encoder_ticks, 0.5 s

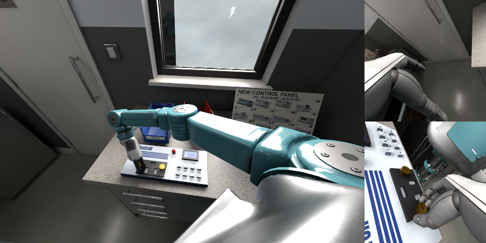R joints 76 3 -88 40 105 -103 -132, 455 -76 56, 0 1 -100, -99 17 0, 27, tips 15 26 125, 24 67 125, 6 68 125. L joints 72 65 -31 124 74 -104 45, 419 320 352, 0 0 -100, -100 0 0, 96, tips 15 12 123, 21 -106 124, 4 -106 125. Torso joints 411. Base. Head -37 41. Camera 105 -51 565, 60 -45 -66, -60 -80 0
2917,2078,1051,2505,3248,875,551,27,15,26,125,24,67,125,6,68,125,2867,2790,1692,3457,2888,867,2560,96,15,12,123,21,-106,124,4,-106,125,411,0,0,2048,1629,2517

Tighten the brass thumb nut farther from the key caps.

2925,2045,1026,2474,3225,843,456,16,15,32,125,24,63,125,6,63,125,2866,2789,1692,3457,2887,867,2560,96,15,12,123,21,-106,124,4,-106,125,411,0,0,2048,1629,2517
